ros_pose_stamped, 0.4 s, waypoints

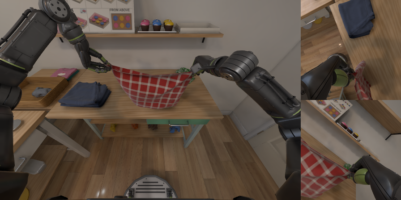R 541 -211 1161, 43 3 -90, 90 7 43, 0, tips 14 47 124, 23 53 126, 3 50 127, -13 47 121, -28 49 109. L 549 200 1199, 25 -75 -61, 16 -59 79, 0, tips 16 -45 123, 23 -52 126, 5 -47 126, -12 -47 122, -28 -49 109. Base. Head 0 46. Camera 105 0 1428, 70 0 -72, 0 -100 0
right_pose: {position: {x: 0.5412, y: -0.2107, z: 1.1615}, orientation: {x: 0.662, y: 0.717, z: 0.161, w: 0.149}}
right_gripper: {position: 0.0000}
right_thumb: {thumb_x: 0.0139, thumb_y: 0.0475, thumb_z: 0.1240}
right_index: {index_x: 0.0231, index_y: 0.0525, index_z: 0.1264}
right_middle: {middle_x: 0.0030, middle_y: 0.0497, middle_z: 0.1266}
right_ring: {ring_x: -0.0127, ring_y: 0.0473, ring_z: 0.1212}
right_little: {little_x: -0.0279, little_y: 0.0493, little_z: 0.1090}
left_pose: {position: {x: 0.5490, y: 0.2000, z: 1.1993}, orientation: {x: 0.888, y: 0.130, z: 0.079, w: 0.434}}
left_gripper: {position: 0.0000}
left_thumb: {thumb_x: 0.0159, thumb_y: -0.0448, thumb_z: 0.1231}
left_index: {index_x: 0.0225, index_y: -0.0520, index_z: 0.1262}
left_middle: {middle_x: 0.0047, middle_y: -0.0474, middle_z: 0.1259}
left_ring: {ring_x: -0.0122, ring_y: -0.0474, ring_z: 0.1219}
left_little: {little_x: -0.0277, little_y: -0.0492, little_z: 0.1094}
base: {forward: 0.0000, left: 0.0000, turn_left: 0.000}
head: {pan: 0.001, tilt: 0.799}

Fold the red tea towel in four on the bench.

right_pose: {position: {x: 0.5424, y: -0.2112, z: 1.1710}, orientation: {x: 0.663, y: 0.716, z: 0.162, w: 0.149}}
right_gripper: {position: 0.0005}
right_thumb: {thumb_x: 0.0192, thumb_y: 0.0799, thumb_z: 0.1061}
right_index: {index_x: 0.0181, index_y: 0.0288, index_z: 0.1150}
right_middle: {middle_x: 0.0047, middle_y: 0.0376, middle_z: 0.1193}
right_ring: {ring_x: -0.0127, ring_y: 0.0471, ring_z: 0.1211}
right_little: {little_x: -0.0279, little_y: 0.0492, little_z: 0.1090}
left_pose: {position: {x: 0.5467, y: 0.2058, z: 1.1898}, orientation: {x: 0.883, y: 0.170, z: 0.038, w: 0.436}}
left_thumb: {thumb_x: 0.0197, thumb_y: -0.0735, thumb_z: 0.1069}
left_index: {index_x: 0.0184, index_y: -0.0301, index_z: 0.1165}
left_middle: {middle_x: 0.0050, middle_y: -0.0370, middle_z: 0.1196}
left_ring: {ring_x: -0.0122, ring_y: -0.0476, ring_z: 0.1219}
left_little: {little_x: -0.0277, little_y: -0.0494, little_z: 0.1094}
base: {forward: 0.0000, left: -0.0001, turn_left: 0.000}
